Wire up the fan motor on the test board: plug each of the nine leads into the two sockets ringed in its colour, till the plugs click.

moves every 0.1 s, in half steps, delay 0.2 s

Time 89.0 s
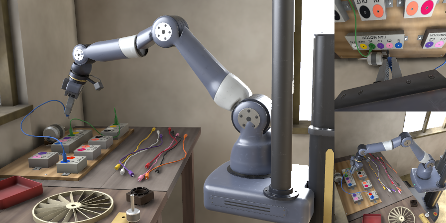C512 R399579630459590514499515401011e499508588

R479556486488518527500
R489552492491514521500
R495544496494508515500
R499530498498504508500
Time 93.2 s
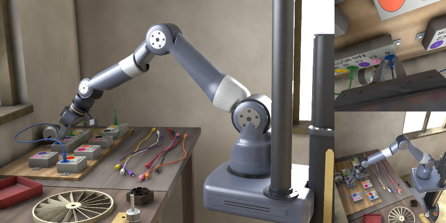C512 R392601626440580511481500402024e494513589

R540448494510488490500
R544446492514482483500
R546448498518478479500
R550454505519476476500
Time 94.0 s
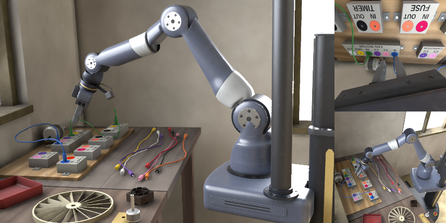C512 R410583626457589516508521403024e506500584

R564492529522476477500
R563496532519476476500
R561500533519476476500
R560502531520476478500
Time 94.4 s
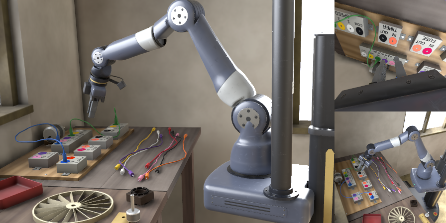C512 R424581632470592523530532410024e512496584

R559502529520476478500
R559504529519478476500
R559506529519478476500
R560508531519476476500
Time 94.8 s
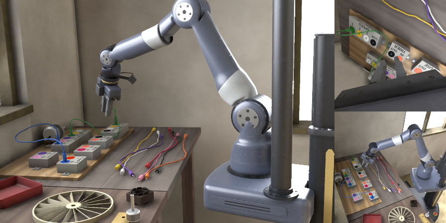C512 R436582639481593532552538423024e516494584

R558508532520476478500
R558510532520476478500
R557512530519476476500
R557512530519476476500
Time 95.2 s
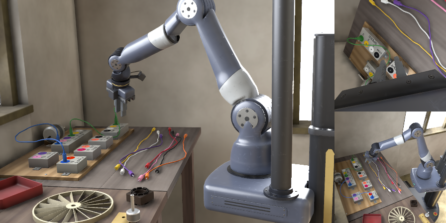C512 R449584646490589543571537440024e519492583

R557514530520478478500
R556514529520478478500
R556516529520476478500
R556518529520476478500
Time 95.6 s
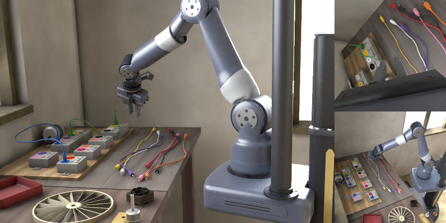C512 R463587654497582557588529462024e523490583

R554522528520476478500
R553526526519476476500
R550530525519476476500
R545536524520476478500
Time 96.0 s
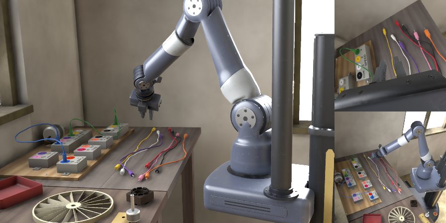C512 R475593660499573568597517483024e524490585

R538540520519480481500
R532542517516482482500
R525534512511488487500
R515522508506494494500
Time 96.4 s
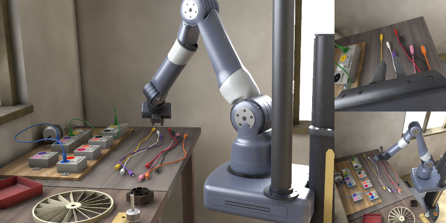C512 R483600664498565576600505499024e522492589

R509512504
R505504502500498500500
R502500499
hold
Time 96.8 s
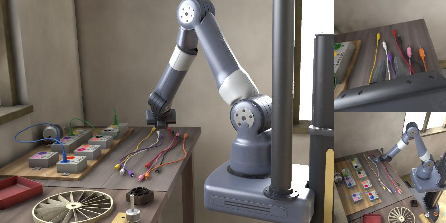C512 R486605666497562578600500504024e520495593

hold
hold
hold
R500500500
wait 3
R499504507500500500497
R500510516
R497516529502502499500
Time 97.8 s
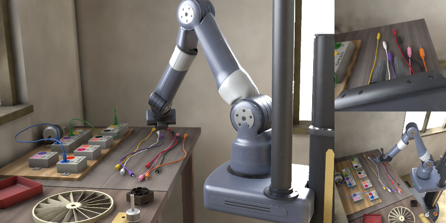C512 R485605666497562578600500504024e520495593

R496520534
R497524531500502500500
R500522525
R501518515
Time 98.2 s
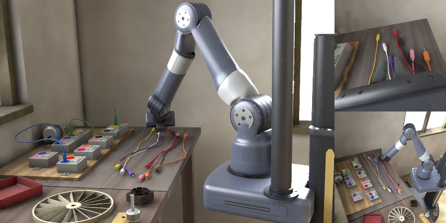C512 R484609672498561579600500503021e517499598

R501516506
R501512502
R500506500
hold
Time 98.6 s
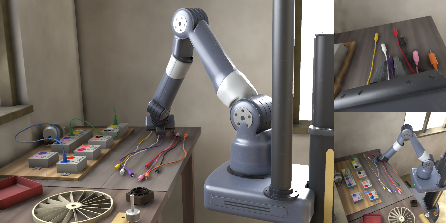C512 R484613675498562579600500502021e515503602

hold
R500504500500500500479
hold
hold
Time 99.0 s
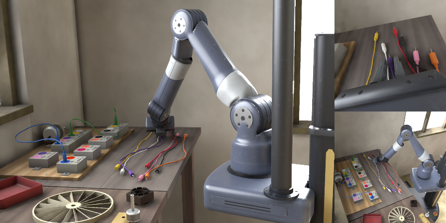C512 R484614675498561579600500502021e514503602

hold
hold
hold
R506496499497502499500
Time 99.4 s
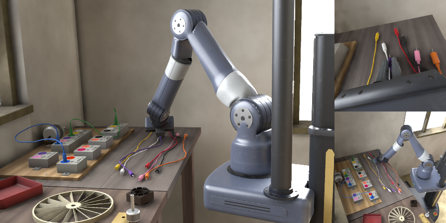C512 R484614675498561579600500503011e514503602

R504484500496504500500
R499464498494508506500
R494446497491512512500
R489436497485518519500
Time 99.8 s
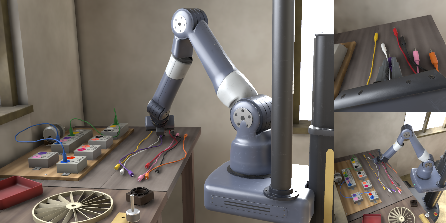C512 R484613676499562578600500501011e515502601

R484432495482522521500
R477434492480522522500
R472436490481524524500
R468444488481524524500
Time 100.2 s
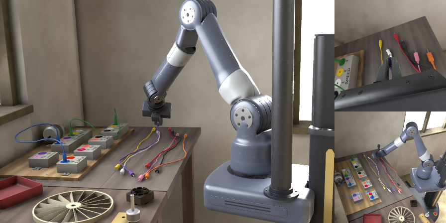C512 R481597675500571570598514486011e524493593

R457448484481524524500
R448460480480524522500
R443466479478524523500
R440474478479524525500
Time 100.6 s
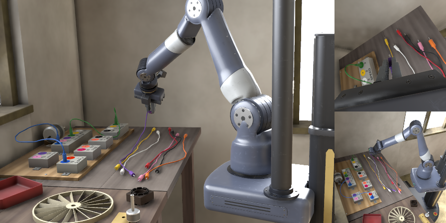C512 R474587672499579561591526468011e526491590

R438478479481524524500
R436482478481524524500
R433486477481524524500
R435488476481522524500
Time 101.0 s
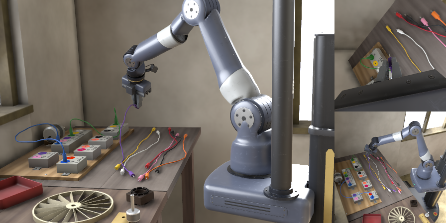C512 R460580667494587549578535448011e523492590

R436490478481522524500
R433492477481524524500
R432494475481524524500
R432494475481524524500
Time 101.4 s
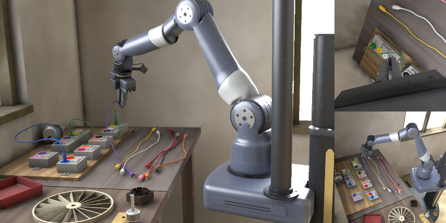C512 R444577662484592536558538428011e516497593

R433494477481524524500
R435498476481524524500
R434500475481524524500
R432500475481522524500
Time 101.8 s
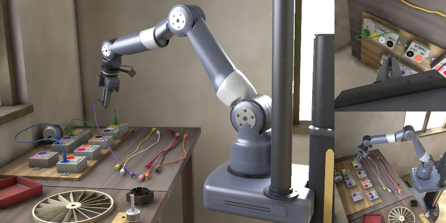C512 R428577656474593526536534413011e510501594

R432504475481522524500
R433508477481524524500
R435514476481524524500
R440526478482524526500
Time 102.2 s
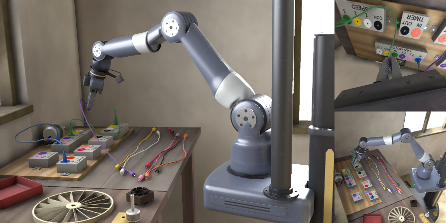C512 R413578651462591518515525404011e504507595

R449536482482522526500
R462548484481522524500
R473556488482522521500
R485552492486518517500
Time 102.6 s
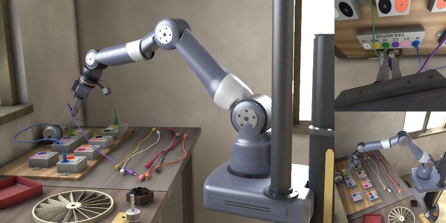C512 R400584646448585513493511401011e500512596

R493548495491512512500
R499532498495506507500
R502520499
R502508499
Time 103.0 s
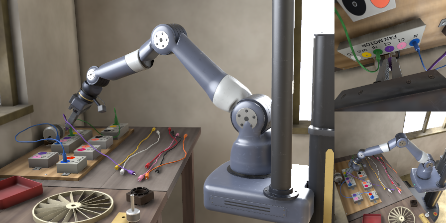C512 R396596645441580512481501402011e498515598

hold
hold
hold
hold
hold
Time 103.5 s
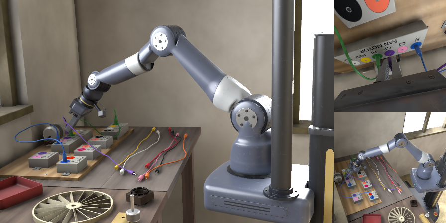C512 R396598644440579512481500402011e497515598

R502496499
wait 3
R502500499501500502500
R502504499
R499508498
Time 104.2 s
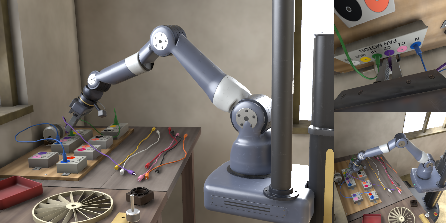C512 R396598644440579512480500402011e497515598

R499512498503500501500
R502514499
R502518499503500501500
R502526499
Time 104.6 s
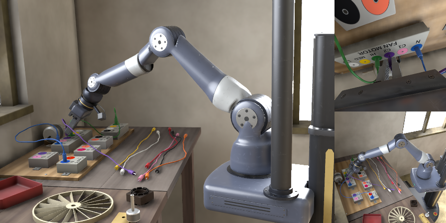C512 R396600644439578513480502402011e497516598

R504530500500500496500
R504534500
R504534500496500493500
hold
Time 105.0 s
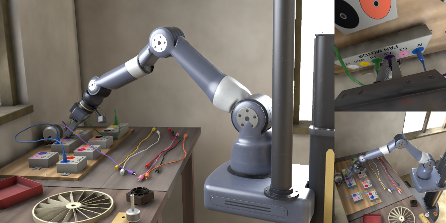C512 R396602644439578514481503402011e496516598

R504528500
R504516498500500496500
R502504499501500497500
R502498499499500498500
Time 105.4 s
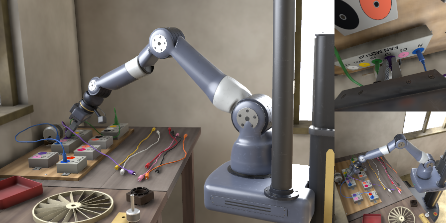C512 R396602644439578514481502402011e496517598

R503494501
R503496501
R503498501
hold
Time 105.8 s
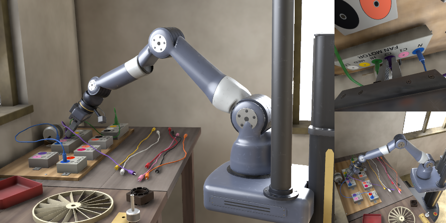C512 R396602644439578513481502402011e496516598

hold
R503500501500500500513
hold
hold
R502498499
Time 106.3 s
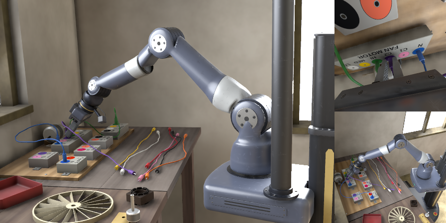C512 R396602644439578513481502402019e496517598

R505494497
R511486496
R522472495499502498500
R533456494496504493500
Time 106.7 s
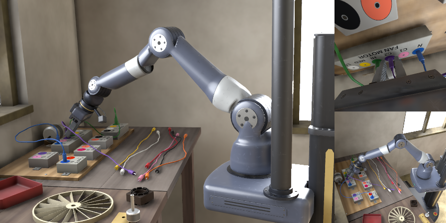C512 R397601644440579513481502402024e497515598

R542446489491506487500
R547442486486508478500
R550444479483510473500
R550450471482512471500
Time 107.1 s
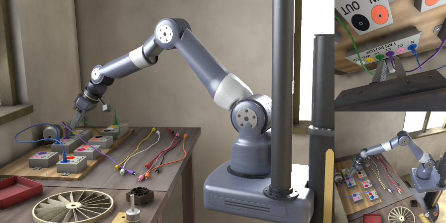C512 R404592642446583511477499403024e501509596

R551462459481514469500
R550474450481514469500
R548484442481512469500
R549490435481512469500
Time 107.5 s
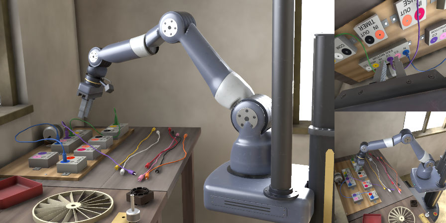C512 R415583635466594504467492406024e505505592

R547496436481512469500
R547500436479512470500
R546504434479512470500
R544504435479512470500
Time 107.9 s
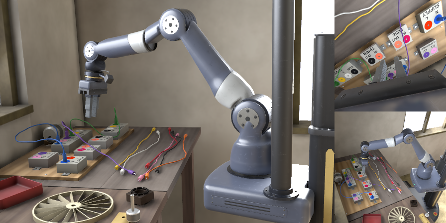C512 R425581621488599492456488411024e505503589

R543508436481512469500
R544512438481512469500
R544514438479512470500
R543516440480512472500
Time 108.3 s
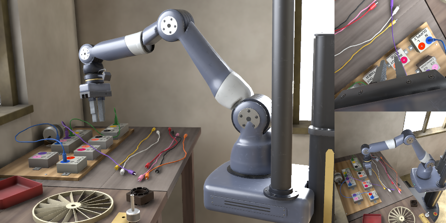C512 R436583605512596476443487419024e503503586

R543520440480512472500
R541522441482512471500
R540526444481512469500
R540530444479512470500
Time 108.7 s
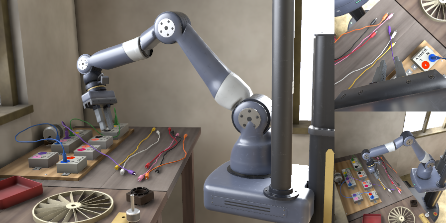C512 R444587594527588462434488426024e501505585

R538538448480512472500
R535542451482512471500
R528544460483512473500
R525548466486510478500
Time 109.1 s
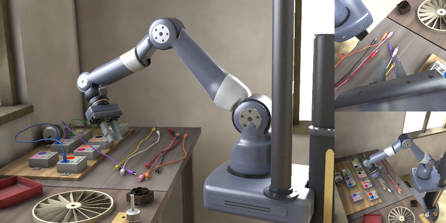C512 R453596581543572446425495434024e495511586

R518540474490506485500
R512524484494504494500
R507512492
R504504498500500500500
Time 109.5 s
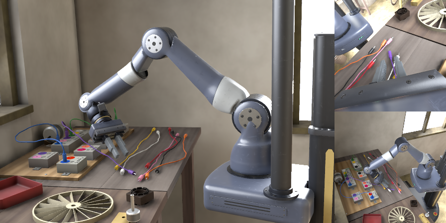C512 R456604575548562438421500438024e491516587

R503500501
hold
hold
R508502493500500500497
R516506487
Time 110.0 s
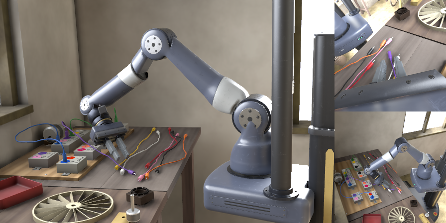C512 R457605575548562438421500439024e491517587

R523514479
R528520471
R526522472
R522520477
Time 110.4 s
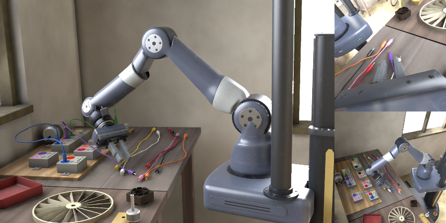C512 R459607572548561438421500439021e491516586

R513518486
R508516493
R504512498
R502508499
